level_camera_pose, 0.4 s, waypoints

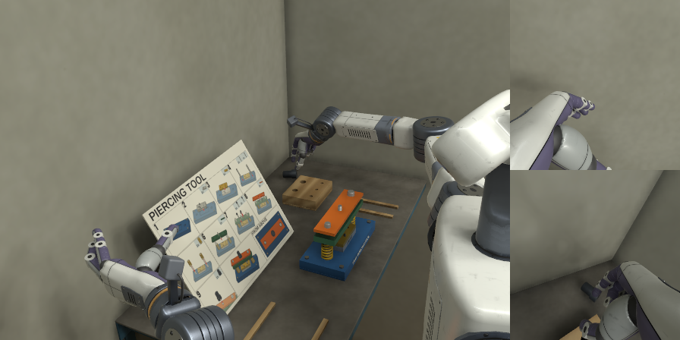R 88 720 1474, -32 95 1, -15 -6 99, 23, tips 15 21 124, 16 73 125, 6 43 74, -10 40 66, -21 39 60. L -214 436 668, -5 -13 99, 100 -2 4, 96, tips 15 12 123, 21 -106 124, 4 -106 125, -13 -107 122, -28 -104 102. Base. Camera 1632, -3 45 89, 100 6 0
R522680618468595501485494599023t500500500i500500500m500500500r500500500l500500500 L446609417495487599600498504096t500500500i500500500m500500500r500500500l500500500 B500500500

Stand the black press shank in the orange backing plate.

R521686634460590516519492598023m500500499l500500499
